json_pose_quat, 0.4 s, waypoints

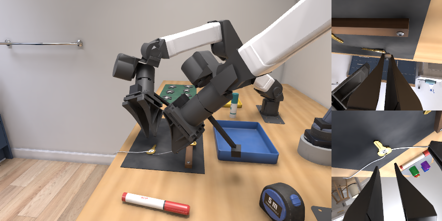R 458 49 46, -13 71 -69, -92 18 36, 23. L 374 109 41, 67 -18 -72, 26 97 1, 9. Camera 304 579 328, 19 -91 -36, -98 -20 0
{"right": {"position": [0.458, 0.049, 0.046], "rotation": [0.165, -0.534, 0.750, 0.355], "gripper": 0.023}, "left": {"position": [0.374, 0.109, 0.041], "rotation": [0.369, 0.123, 0.920, -0.046], "gripper": 0.009}}

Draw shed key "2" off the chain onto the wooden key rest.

{"right": {"position": [0.456, 0.049, 0.041], "rotation": [0.161, -0.592, 0.742, 0.270]}, "left": {"position": [0.374, 0.110, 0.041], "rotation": [0.367, 0.120, 0.921, -0.048], "gripper": 0.005}}
